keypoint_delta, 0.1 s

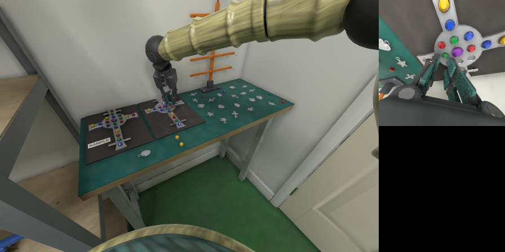R -86 329 597, 6 94 34, -99 0 15, 20. Camera 369, 0 64 77, 100 0 0

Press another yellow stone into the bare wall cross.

R500501500507500499493500501
